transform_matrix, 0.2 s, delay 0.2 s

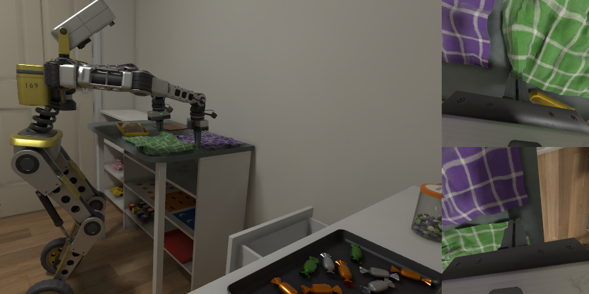R 611 -152 824, 6 3 -100, 37 -93 0, 3. L 471 104 826, 9 4 -99, -93 -36 -10, 2. Base. Camera 257 -1491 1142, 32 92 -23, 95 -32 7
right matrix: 0.927 0.370 0.062 0.611 0.369 -0.929 0.027 -0.152 0.068 -0.002 -0.998 0.824; gripper: 0.003
left matrix: 0.366 -0.926 0.094 0.471 -0.931 -0.364 0.035 0.104 0.002 -0.101 -0.995 0.826; gripper: 0.002
base: 0.000 0.000 0.000

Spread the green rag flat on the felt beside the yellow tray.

right matrix: 0.928 0.372 0.007 0.612 0.372 -0.928 -0.001 -0.151 0.007 0.003 -1.000 0.816; gripper: 0.004
left matrix: 0.370 -0.929 0.003 0.468 -0.929 -0.370 -0.006 0.102 0.007 0.000 -1.000 0.815; gripper: 0.000
